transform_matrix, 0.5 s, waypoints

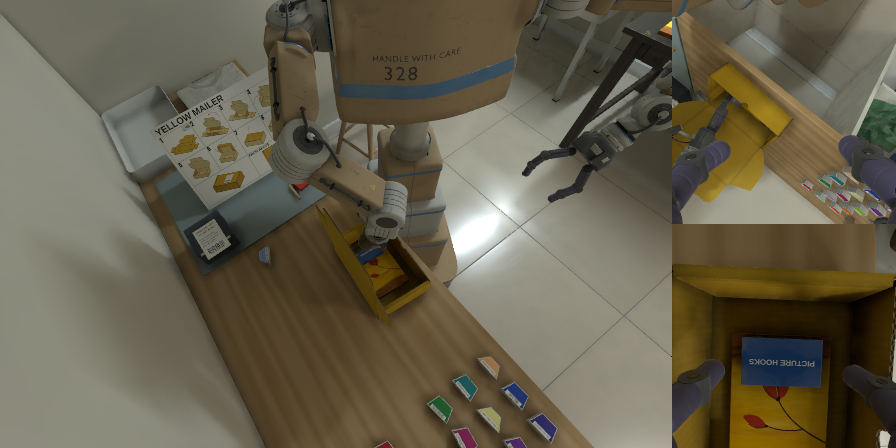R 327 -168 78, -23 -11 -97, -42 91 0, 87, tips 0 -52 146, 0 52 147. L 293 252 231, 14 -70 -70, 49 66 -57, 80, tips 0 49 147, 0 -48 147. Base. Camera 723 -198 950, -48 -6 -88, 8 99 -11
right matrix: -0.877 -0.424 -0.226 0.327 -0.410 0.906 -0.108 -0.168 0.250 -0.002 -0.968 0.078; gripper: 0.087; thumb: 0.000 -0.052 0.146; index: 0.000 0.052 0.147
left matrix: -0.862 0.487 0.139 0.293 0.262 0.665 -0.700 0.252 -0.433 -0.567 -0.701 0.231; gripper: 0.080; thumb: 0.000 0.049 0.147; index: 0.000 -0.048 0.147
base: 0.000 0.000 0.000

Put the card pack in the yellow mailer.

right matrix: -0.875 -0.424 -0.233 0.326 -0.409 0.906 -0.111 -0.169 0.258 -0.002 -0.966 0.100; index: 0.000 0.051 0.147
left matrix: -0.862 0.487 0.140 0.293 0.262 0.665 -0.699 0.252 -0.434 -0.566 -0.701 0.230; thumb: 0.000 0.048 0.147
